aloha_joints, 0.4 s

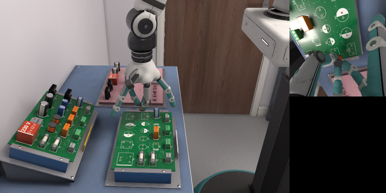R joints -19 38 116 -1 26 89, 502 147 78, 0 -1 -100, 34 -94 1, 15, tips 0 -14 147, 99 -32 141, 9 13 147, -9 13 147, -89 -29 145. Torso joints 816. Base. Camera 455 846 516, 5 -86 -51, -100 -5 -1
[-0.324, 0.660, 2.016, -0.018, 0.462, 1.561, 0.09, 0.000, -0.014, 0.147, 0.099, -0.032, 0.141, 0.009, 0.013, 0.147, -0.009, 0.013, 0.147, -0.089, -0.029, 0.145, 0.816, 0.000, 0.000, 0.000]

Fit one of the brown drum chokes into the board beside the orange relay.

[-0.500, 0.718, 1.917, -0.007, 0.498, 1.727, 0.00, 0.000, -0.001, 0.139, 0.101, -0.032, 0.140, 0.002, 0.002, 0.140, -0.001, 0.003, 0.140, -0.089, -0.029, 0.145, 0.816, 0.000, 0.000, 0.000]
